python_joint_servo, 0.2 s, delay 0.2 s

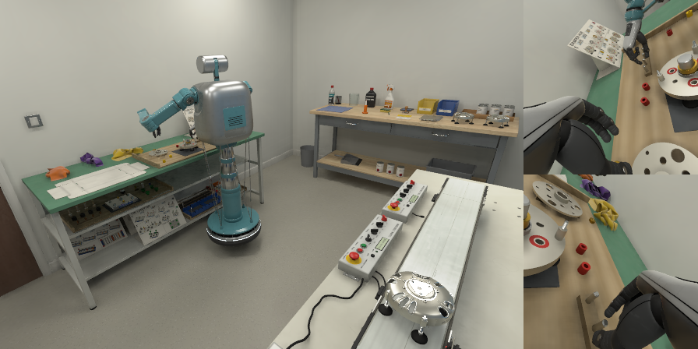R joints 43 5 -48 66 40 -55 -14, 530 8 59, 0 0 -100, 64 77 0, 13, tips 15 27 125, 15 66 126, 6 43 74. L joints 28 56 -22 92 79 -66 -34, 478 356 166, 0 0 -100, -71 71 0, 40, tips 15 -19 124, 24 -74 125, 6 -74 125. Torso joints 411. Base. Camera -1754 1025 739, 72 -56 -41, -63 -78 -4
right.servo_j([0.752, 0.093, -0.831, 1.144, 0.691, -0.965, -0.236])
right.gripper.move(0.013)
right.move_thumb(0.015, 0.027, 0.125)
right.move_index(0.015, 0.066, 0.126)
right.move_middle(0.006, 0.043, 0.074)
left.servo_j([0.493, 0.977, -0.388, 1.611, 1.381, -1.149, -0.589])
left.gripper.move(0.040)
left.move_thumb(0.015, -0.019, 0.124)
left.move_index(0.024, -0.074, 0.125)
left.move_middle(0.006, -0.074, 0.125)
torso.move(0.411)
base.move(0.000, 0.000, 0.000)

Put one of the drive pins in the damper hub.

right.servo_j([0.750, 0.083, -0.835, 1.118, 0.678, -0.951, -0.233])
right.gripper.move(0.011)
right.move_thumb(0.015, 0.029, 0.125)
right.move_index(0.015, 0.065, 0.126)
left.move_middle(0.006, -0.075, 0.125)
